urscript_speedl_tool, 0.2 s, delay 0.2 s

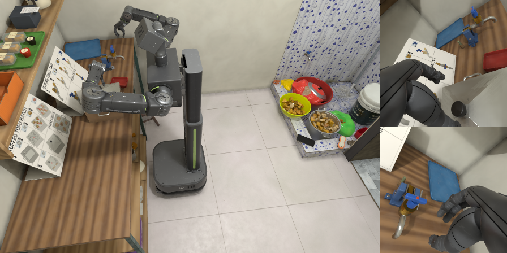R -501 1013 1591, 0 100 0, -95 0 30, 28, tips 12 19 104, 20 60 105, 5 60 105, -8 34 55, -18 33 50. L -542 1006 1113, -5 100 7, 61 9 -79, 81, tips 12 9 104, 20 -86 105, 6 -88 105, -9 -34 55, -18 -33 50. Base. Camera 1266, 0 80 60, 100 0 0

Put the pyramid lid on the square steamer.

speedl(in_tool([0.000, 0.000, 0.000, 0.00, 0.00, 0.00]), a=5) # right
rq_move(165) # right
set_thumb([0.000, 0.000, 0.000]) # right
set_index([0.000, 0.000, 0.000]) # right
set_middle([0.000, 0.000, 0.000]) # right
set_ring([0.000, 0.000, 0.000]) # right
set_little([0.000, 0.000, 0.000]) # right
speedl(in_tool([0.003, 0.002, -0.002, 0.00, 0.00, 0.00]), a=5) # left
rq_move(0) # left
set_thumb([0.000, 0.000, 0.000]) # left
set_index([0.000, 0.000, 0.000]) # left
set_middle([0.000, 0.000, 0.000]) # left
set_ring([0.000, 0.000, 0.000]) # left
set_little([0.000, 0.000, 0.000]) # left
set_base([0.000, 0.000, 0.00])
